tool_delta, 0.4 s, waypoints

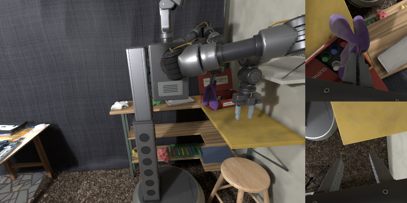R 422 386 705, 0 100 0, 100 0 1, 50. L 416 318 1148, -14 98 11, -78 -18 60, 3. Base. Camera 548, -3 36 93, 100 8 0

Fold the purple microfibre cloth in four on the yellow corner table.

R495500499 L527484494504498514503 B500500500
